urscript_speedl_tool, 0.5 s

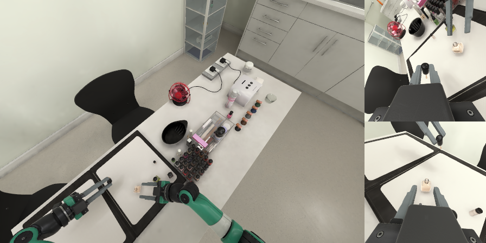R -179 699 3, -84 54 4, 5 0 100, 40. L -324 635 33, 51 55 67, 34 58 -74, 17. Base. Camera 763, 0 89 46, 100 0 0

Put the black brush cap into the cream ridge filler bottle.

speedl(in_tool([0.000, 0.000, 0.000, 0.00, 0.00, 0.00]), a=5) # right
rq_move(128) # right
speedl(in_tool([0.056, -0.009, -0.046, 0.15, 0.16, -1.20]), a=5) # left
rq_move(255) # left
set_base([0.000, 0.000, 0.000])
